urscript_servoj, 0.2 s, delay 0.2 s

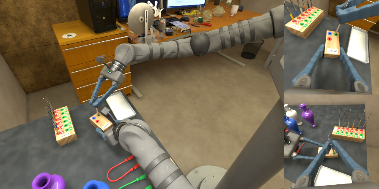R joints 62 2 -54 47 -109 59 -67, 724 140 116, 26 79 -55, 95 -32 0, 4. L joints 28 36 -38 97 -156 51 -3, 668 175 27, 71 -39 -59, -46 -89 3, 49. Camera 372 532 586, 26 -71 -66, -94 -34 -1
servoj([1.0784, 0.0351, -0.9411, 0.8266, -1.9068, 1.0293, -1.1626]) # right
rq_move(247) # right
servoj([0.4840, 0.6301, -0.6664, 1.6849, -2.7189, 0.8910, -0.0440]) # left
rq_move(154) # left

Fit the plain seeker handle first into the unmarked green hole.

servoj([1.0687, 0.0343, -0.9407, 0.8212, -1.9028, 1.0219, -1.1732]) # right
rq_move(255) # right
servoj([0.4822, 0.6297, -0.6652, 1.6844, -2.7176, 0.8869, -0.0440]) # left
rq_move(180) # left
